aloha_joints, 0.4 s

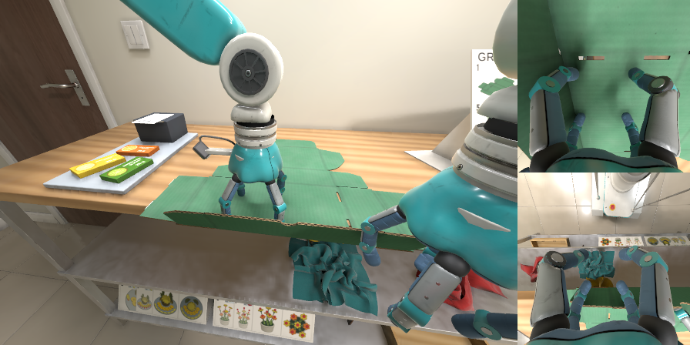R joints 65 40 -74 131 71 -92 53, 281 -116 47, 0 1 -100, 66 75 1, 60, tips 0 -36 123, 37 0 123, 0 37 123, -37 0 123. L joints 98 29 -110 101 94 -53 -44, 396 72 15, 1 0 -100, 66 75 0, 90, tips 0 52 123, 52 0 123, 0 -52 123, -51 0 123. Torso joints 479. Base. Head 12 32. Camera 163 19 235, 83 18 -53, 21 -98 0
[1.714, 0.514, -1.920, 1.765, 1.647, -0.931, -0.774, 0.72, 0.000, 0.052, 0.123, 0.052, 0.000, 0.123, 0.000, -0.052, 0.123, -0.051, 0.000, 0.123, 1.132, 0.701, -1.289, 2.290, 1.241, -1.604, 0.922, 0.48, 0.000, -0.036, 0.123, 0.037, 0.000, 0.123, 0.000, 0.037, 0.123, -0.037, 0.000, 0.123, 0.479, 0.000, 0.000, 0.000, 0.208, 0.554]

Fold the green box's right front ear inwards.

[1.704, 0.503, -1.929, 1.757, 1.635, -0.923, -0.767, 0.72, 0.000, 0.052, 0.123, 0.052, 0.000, 0.123, 0.000, -0.052, 0.124, -0.054, 0.000, 0.124, 1.198, 0.742, -1.294, 2.167, 1.308, -1.537, 0.357, 0.48, 0.000, -0.037, 0.123, 0.037, 0.000, 0.123, 0.000, 0.037, 0.123, -0.037, 0.000, 0.123, 0.479, 0.000, 0.000, 0.000, 0.208, 0.554]
